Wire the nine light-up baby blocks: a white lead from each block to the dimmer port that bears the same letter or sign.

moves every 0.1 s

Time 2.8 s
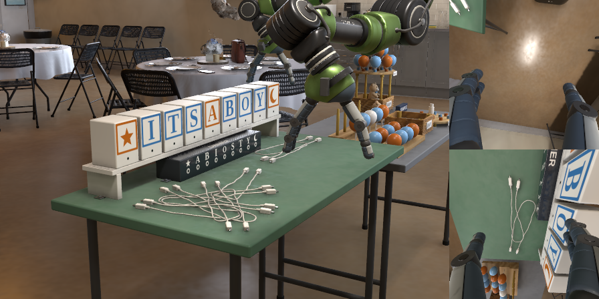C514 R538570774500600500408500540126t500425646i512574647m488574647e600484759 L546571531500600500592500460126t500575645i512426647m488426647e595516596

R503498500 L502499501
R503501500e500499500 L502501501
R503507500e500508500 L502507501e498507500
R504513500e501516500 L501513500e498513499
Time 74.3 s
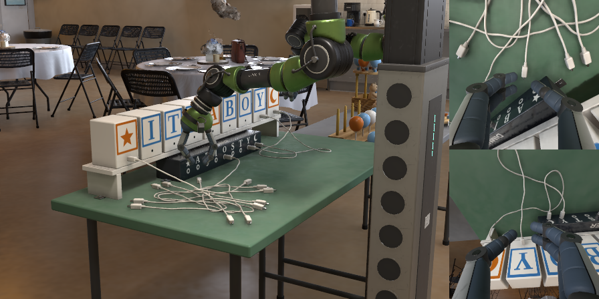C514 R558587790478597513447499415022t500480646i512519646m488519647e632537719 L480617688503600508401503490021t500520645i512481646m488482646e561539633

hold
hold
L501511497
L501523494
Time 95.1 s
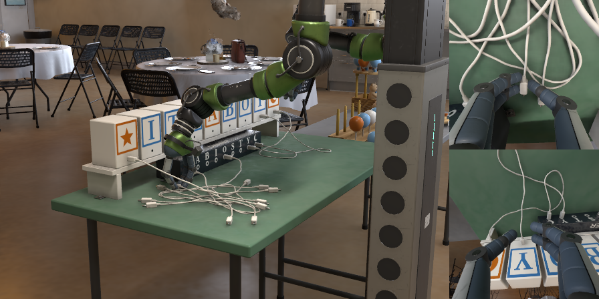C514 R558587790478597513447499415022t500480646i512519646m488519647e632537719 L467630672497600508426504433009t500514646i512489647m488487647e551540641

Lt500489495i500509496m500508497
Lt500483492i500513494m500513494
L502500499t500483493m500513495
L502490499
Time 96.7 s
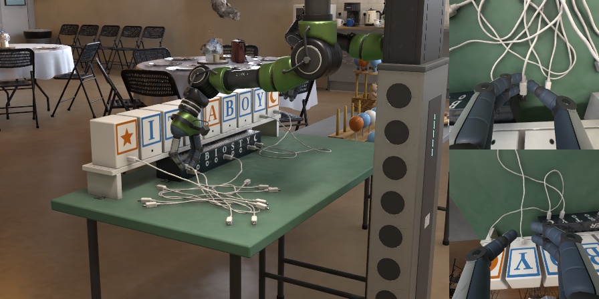C514 R558587790478597513447500415022t500480646i512519646m488519647e632537719 L474617677498600509427505431006t500512645i512490647m488487647e557540637

L554503538502495498500
L555503540502495497500
L557504540502495497500
L557504540502495497500
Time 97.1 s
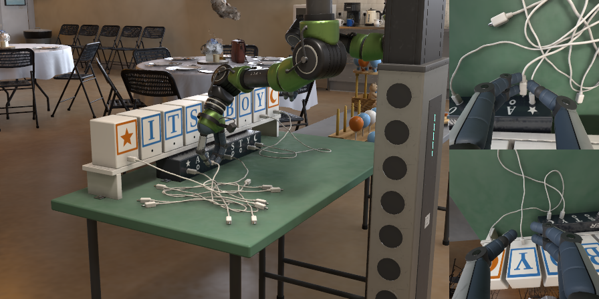C514 R558587790478597513447499415022t500480646i512519646m488519647e632537719 L492618692500599510432507427006t500512645i512490647m488487647e557540634

L557504541502495497500
L554504542502495497500
L541507546502495497500
L523510549502495497500
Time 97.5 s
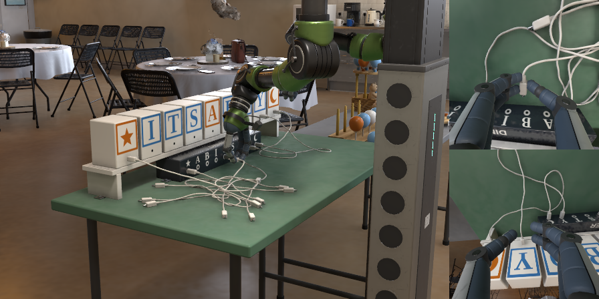C514 R558587790478597513447500415022t500480646i512519646m488519647e632537719 L510620707501599512437510423006t500512645i512490647m488487647e553540637

L497513546502495497500
L477513538502496497500
L470510527502497498500
L473507518
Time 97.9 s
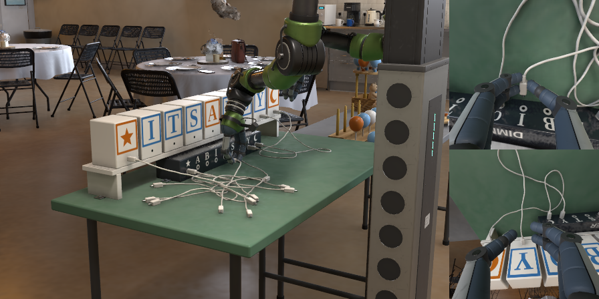C514 R558587791478597513447499415022t500480646i512519646m488519647e632537719 L505625721503599514441513420006t500512645i512490647m488487647e547539652

L484503510
hold
hold
hold
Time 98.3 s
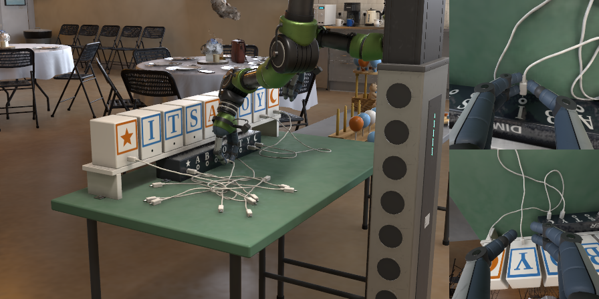C514 R558587790478597513447499415022t500480646i512519646m488519647e632537719 L501626723504599515441514420006t500512645i512490647m488487647e544538656

hold
L500500500
L499500501
L497500502
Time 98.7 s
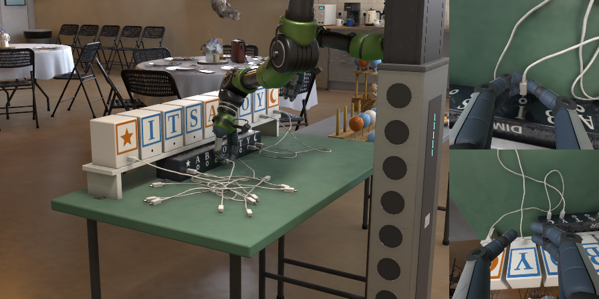C514 R558587790478597513447499415022t500480646i512519646m488519647e632537719 L500626724503599515441514420006t500512645i512490647m488487647e544538656

L496499503
L495499503
L495499503
L495499503
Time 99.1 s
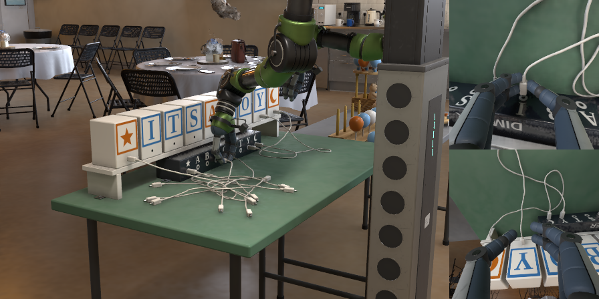C514 R558587790478597513447499415022t500480646i512519646m488519647e632537719 L499626725503599515441514420006t500512645i512490647m488487647e543538658

L495499503
L494499504
L492499506
L491499507
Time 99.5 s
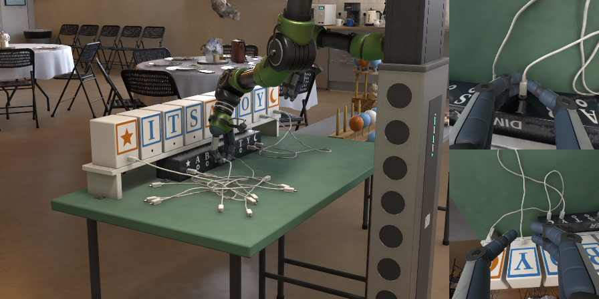C514 R558587790478597513447499415022t500480646i512519646m488519647e632537719 L498626725504599514441514420006t500512645i512490647m488487647e542538659

L490499507
L489499508
L488499509
L500500500500500500500
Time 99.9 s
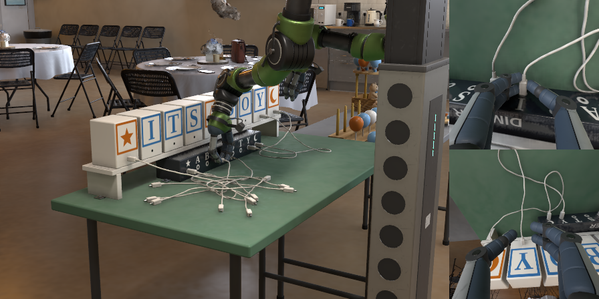C514 R558586790478597513447499415022t500480646i512519646m488519647e632537719 L497626726504599514441514420006t500511645i512489647m488487647e541537661

L502499498500500501500
hold
hold
L501499499
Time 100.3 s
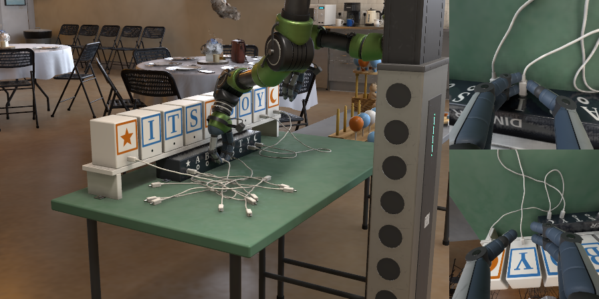C514 R557587791478597513447499415022t500480646i512519646m488519647e632537719 L497626726504599514441513421006t500511645i512489647m488487647e542538660

hold
L501499499501499500500
L502498499
L503499498
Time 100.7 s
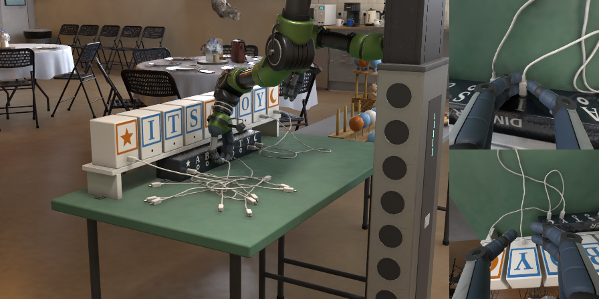C514 R558587790478597513447499415022t500480646i512519646m488519647e632537719 L497626726503599515441514420006t500511645i512489647m488487647e542538660

hold
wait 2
L501499499500500500500
hold
hold
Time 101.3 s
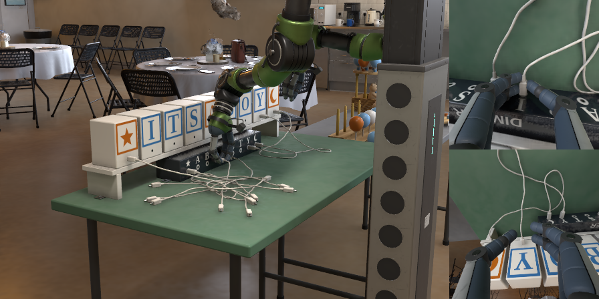C514 R558587790478597513447499415022t500480646i512519646m488519647e632537719 L497626726503599515442514420006t500511645i512489647m488487647e542538659

hold
Lt500485493
L502499498t500490496i500508496m500509497
L503498498t500500499i500499498m500500499
Lt500507501i500493500m500495500
Lt500508501i500492500m500494500
Lt500508501m500494500
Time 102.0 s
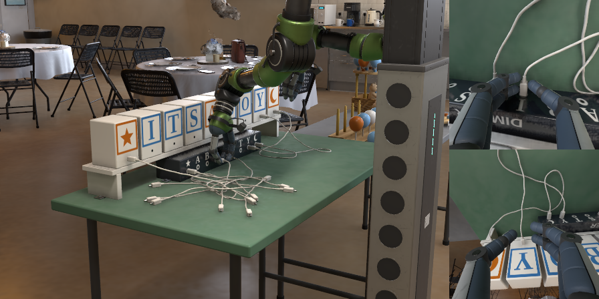C514 R558587790478597513447499415022t500480646i512519646m488519647e632537719 L498625726503599515442514420015t500517645i512485647m488484647e542538659

Lt500504500m500497500
Lt500501500i500499500m500499500
hold
hold
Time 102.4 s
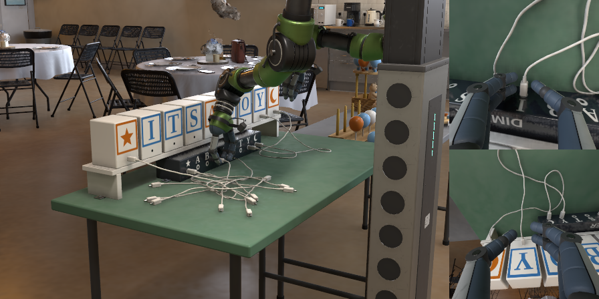C514 R558587790478597513447499415022t500480646i512519646m488519647e632537719 L498625726503599515442514420022t500520646i512481647m488481647e542538659

hold
hold
L501497498
L503486497
L503475492500500501500
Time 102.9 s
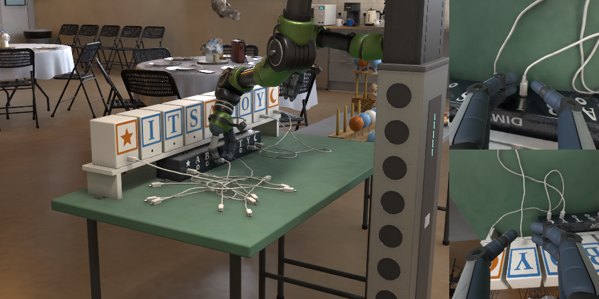C514 R558587790478597513447499415022t500480646i512519646m488519647e632537719 L498624725503599515442514420022t500520646i512481647m488481647e543538658

L495475479502500504500
L485482463504500507500
L476492451506500509500
L473498445506500511500t500504500i500496500m500496500
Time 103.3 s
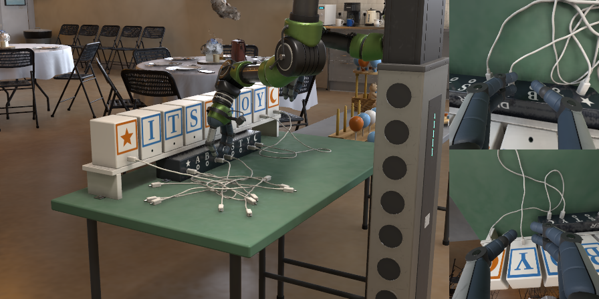C514 R558587790478597513447499415022t500480646i512519646m488519647e632537719 L494617715497598518441513421022t500520646i512481647m488481647e548540646

L471502444506500511500t500509500i500491500m500491500
L469503445506500512500m500492500
L467503447507500512500
L467503448507500512500
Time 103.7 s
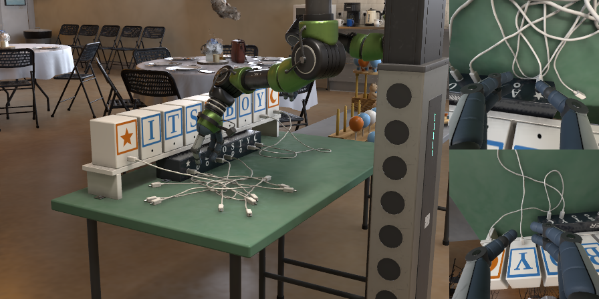C514 R558587790478597513447499415022t500480646i512519646m488519647e632537719 L483618696484595526439511421038t500528646i512473647m488473647e558540633

L466503448507500512500
L465503450506500511500
L459503458506499511500
L453503469505499510500
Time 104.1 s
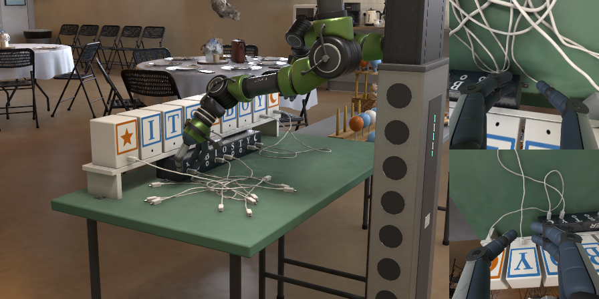C514 R558587790478597513447499415022t500480646i512519646m488519647e632537719 L471619679472590533438509422039t500529646i512472647m488473647e567538631

L454503483504500508500
L461502495502500505500
L475500501501500503500
hold
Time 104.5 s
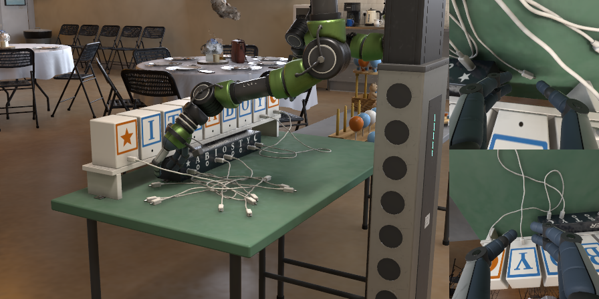C514 R558587790478597513447499415022t500480646i512519646m488519647e632537719 L457620674466587536437507423039t500529646i512472647m488473647e562539636

hold
hold
hold
L498505501502497501500
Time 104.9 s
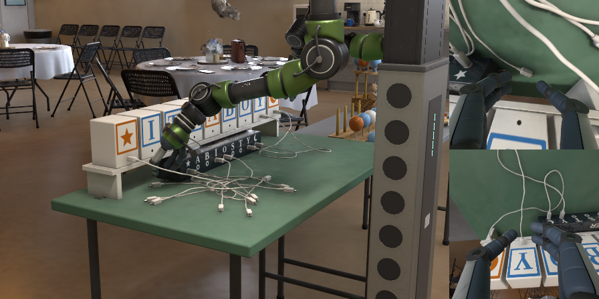C514 R558587790478597513447499415022t500480646i512519646m488519647e632537719 L456620675465586536437507423039t500529646i512472647m488473647e561540636

L494510503504494502500
L491514505506491503500
L490514506507491504500
L490513507507491505500
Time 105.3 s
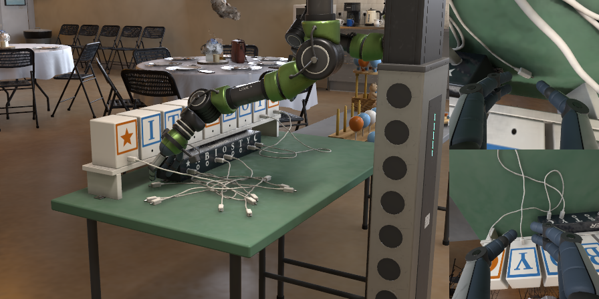C514 R558587790478597513447499415022t500480646i512519646m488519647e632537719 L453624676459583538444510418039t500529646i512472647m488473647e558540638

L489511507506493506500
L491510506504494505500
L494510504502495502500
L496509503501496500500
